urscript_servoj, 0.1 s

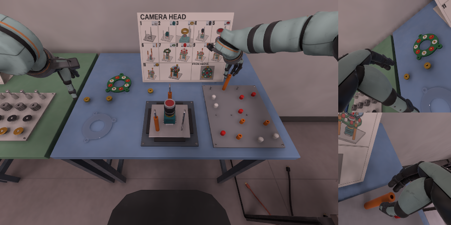R joints 106 45 -117 72 -123 83 -91, 633 -270 90, 0 0 -100, 50 -86 0, 30, tips 13 18 104, 20 61 105, 6 61 105. L joints 92 91 -75 133 97 -96 116, 448 286 206, 0 0 -100, -94 -34 0, 81, tips 13 10 103, 18 -89 104, 3 -90 105. Torso joints 251. Base. Head 0 48. Camera 133 1 508, 57 0 -82, 0 -100 0
servoj([1.8586, 0.7805, -2.0494, 1.2602, -2.1403, 1.4526, -1.5941]) # right
rq_move(161) # right
set_thumb([0.013, 0.018, 0.104]) # right
set_index([0.020, 0.061, 0.105]) # right
set_middle([0.006, 0.061, 0.105]) # right
servoj([1.6125, 1.5933, -1.3096, 2.3155, 1.6877, -1.6681, 2.0176]) # left
rq_move(0) # left
set_thumb([0.013, 0.010, 0.103]) # left
set_index([0.018, -0.089, 0.104]) # left
set_middle([0.003, -0.090, 0.105]) # left
set_torso([0.251])
set_base([0.000, 0.000, 0.0000])
set_head([-0.0013, 0.8386])

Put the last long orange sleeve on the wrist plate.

servoj([1.8498, 0.7782, -2.0510, 1.2675, -2.1519, 1.4431, -1.5699]) # right
rq_move(160) # right
servoj([1.6128, 1.5947, -1.3094, 2.3171, 1.6879, -1.6681, 2.0181]) # left
set_base([0.000, 0.000, 0.0001])
set_head([-0.0019, 0.8373])
